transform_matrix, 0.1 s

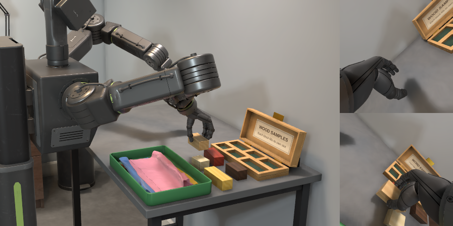R 471 -123 877, 0 0 -100, 100 1 0, 31, tips 13 15 105, 17 59 105, 3 58 106, -11 58 102, -23 55 92. L 540 114 932, 0 0 -100, -100 5 0, 48, tips 12 -9 104, 18 -70 106, 3 -70 105, -11 -70 102, -23 -72 91. Base. Camera -332 -1399 1412, 46 84 -29, 88 -47 2
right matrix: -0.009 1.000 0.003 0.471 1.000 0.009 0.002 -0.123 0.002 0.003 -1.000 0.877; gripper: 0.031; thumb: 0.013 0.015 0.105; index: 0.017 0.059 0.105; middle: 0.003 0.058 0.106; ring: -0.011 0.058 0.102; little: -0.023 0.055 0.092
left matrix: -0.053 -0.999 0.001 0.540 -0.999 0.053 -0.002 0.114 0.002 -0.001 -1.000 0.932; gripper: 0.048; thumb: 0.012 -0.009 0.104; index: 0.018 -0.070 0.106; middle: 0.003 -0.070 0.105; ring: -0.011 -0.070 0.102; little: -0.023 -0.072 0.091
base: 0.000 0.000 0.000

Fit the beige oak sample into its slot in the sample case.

right matrix: -0.017 1.000 0.001 0.502 1.000 0.017 0.002 -0.157 0.002 0.002 -1.000 0.879; gripper: 0.017; thumb: 0.012 0.031 0.101; index: 0.017 0.051 0.103; middle: 0.004 0.053 0.104; ring: -0.011 0.055 0.102
left matrix: -0.053 -0.999 0.002 0.540 -0.999 0.053 -0.002 0.114 0.002 -0.002 -1.000 0.932; thumb: 0.013 -0.009 0.104; ring: -0.011 -0.069 0.102; little: -0.023 -0.071 0.091
